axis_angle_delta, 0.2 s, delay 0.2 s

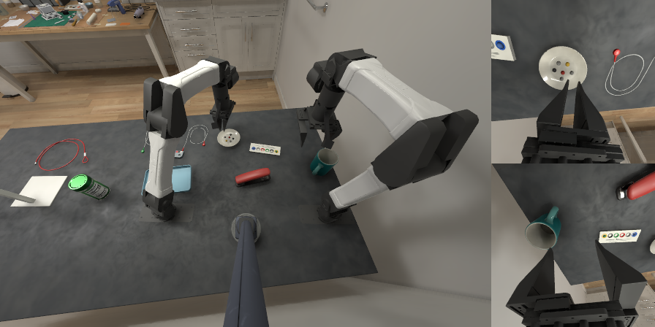R 258 -231 174, 1 -2 -100, 2 100 -2, 75. L 409 111 81, 1 0 -100, 24 97 0, 16. Camera -93 1 629, 51 1 -86, 1 -100 0

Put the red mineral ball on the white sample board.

right position: 0.0 0.0 0.0; rotation: -0.25 -0.37 -0.90 0.1
left position: 0.4 -0.4 -1.0; rotation: -0.25 -0.49 -0.84 0.2
